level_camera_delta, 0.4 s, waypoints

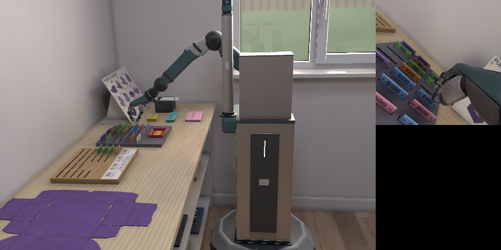R -306 624 2057, -17 98 3, -97 -17 14, 9, tips 15 35 125, 24 59 125, 7 59 125. Base. Camera 698, -1 31 95, 100 4 0

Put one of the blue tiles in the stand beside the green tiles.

R501530504500500500501t500500500i500501500m500500500 B500500500
